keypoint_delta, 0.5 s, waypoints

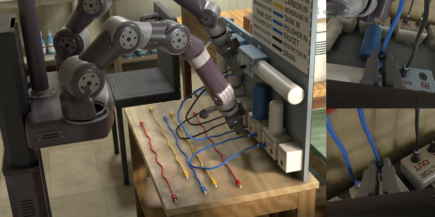R 213 834 1677, 30 84 46, -20 -41 89, 12. L 209 620 1679, 40 91 9, -21 0 98, 12. Base. Camera 903, -3 40 91, 100 6 0

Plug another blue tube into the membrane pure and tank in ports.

R508500501497496510501506489 L511499507500501488495501512 B500500500
